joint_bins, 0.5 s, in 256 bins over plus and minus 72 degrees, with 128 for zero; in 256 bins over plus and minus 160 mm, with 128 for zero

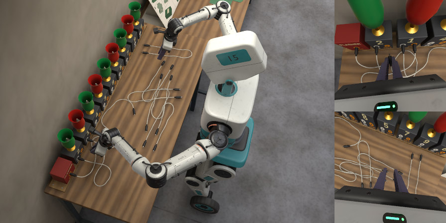R joints 104 64 -90 116 90 -86 42, 466 -273 178, 28 5 -96, 18 -98 0, 26. L joints 102 52 -114 88 78 -55 45, 626 341 78, 47 3 -88, 6 -100 0, 12. Torso joints 360. Base. Camera 103 968 1804, 12 -48 -87, -96 -29 3

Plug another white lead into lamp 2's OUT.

128 128 128 128 128 128 128 52 124 123 127 114 139 136 109 0 127 128 128 128
